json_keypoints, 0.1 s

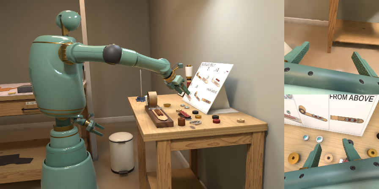R 635 -449 976, 69 6 -72, 14 -99 5, 55. L 295 226 600, 81 -22 -54, -33 -94 -12, 110. Base. Camera -80 -1557 1201, 38 91 -17, 92 -39 -4
{"right": {"points": [551.9, -457.2, 1062.5, 629.5, -412.7, 974.4, 640.2, -486.3, 978.0]}, "left": {"points": [197.6, 252.5, 663.8, 273.6, 164.8, 592.0, 317.0, 286.5, 607.0]}, "base": [0.0, 0.0, 0.000]}

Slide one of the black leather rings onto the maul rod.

{"right": {"points": [560.6, -484.3, 1020.7, 647.4, -449.1, 936.9, 647.5, -523.6, 938.9]}, "left": {"points": [197.7, 252.5, 663.6, 273.8, 164.8, 591.8, 317.1, 286.4, 606.8]}, "base": [-0.1, 0.3, 0.000]}
